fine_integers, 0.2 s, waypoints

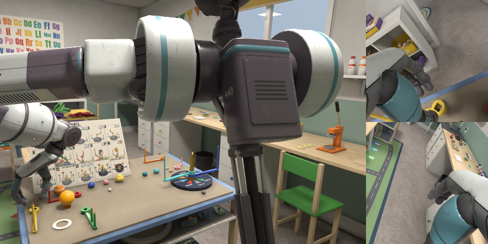R 884 -410 352, 1 0 -100, 100 0 1, 119, tips 21 -14 152, 30 130 154, 6 130 155. L 429 562 73, -1 0 -100, 42 -91 0, 38, tips 21 -29 153, 34 -87 155, 9 -88 155. Camera -546 316 536, 94 -29 -20, -29 -96 3
88355,-41041,35187,22167,22214,82,11900,2131,-1364,15189,2994,12962,15359,576,13028,15450,42891,56184,7312,-30657,-6803,179,3827,2143,-2869,15307,3418,-8710,15457,903,-8763,15463

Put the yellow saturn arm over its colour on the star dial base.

88410,-41001,35154,22168,22216,76,11900,2124,-1353,15192,2996,12954,15362,572,13023,15453,43207,56218,4412,-30662,-6804,173,3791,2128,-2877,15306,3414,-8641,15454,903,-8760,15467
